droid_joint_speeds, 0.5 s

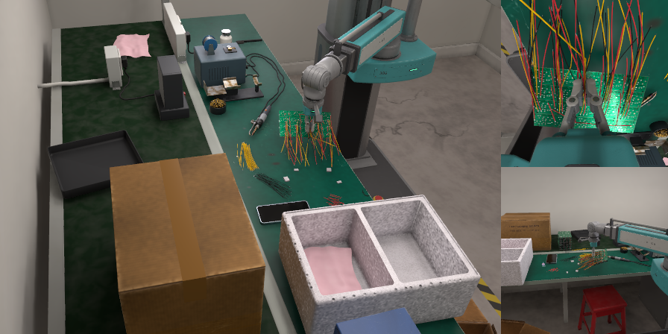R joints 52 24 27 0 -91 135, 376 -416 850, -1 1 -100, -12 -99 0, 2. Torso joints 545. Camera 1736 -1051 1861, -74 24 -62, 28 96 3

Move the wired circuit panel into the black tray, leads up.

[0.00, 0.000, 0.000, 0.00, 0.00, 0.00, 1.00, 0.037]
